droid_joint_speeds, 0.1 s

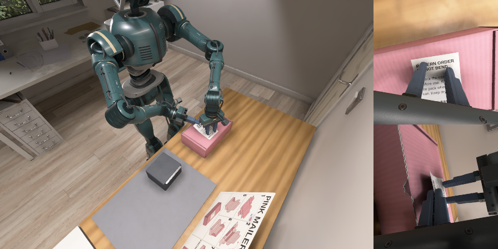R joints 75 30 -134 117 -33 -74 40, 440 -54 917, 87 40 -28, 31 -1 95, 0. L joints 80 -4 -98 56 83 -76 34, 527 -56 914, 6 0 -100, -46 -89 -3, 30. Torso joints 467. Base. Camera 789 -565 1621, -42 50 -76, 78 62 -1

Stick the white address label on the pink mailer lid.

[0.00, -0.01, 0.00, -0.01, 0.01, 0.01, 0.00, 1.00, 0.00, 0.00, 0.00, -0.01, 0.00, 0.00, -0.01, 0.73, 0.000, 0.000, 0.000, 0.00]
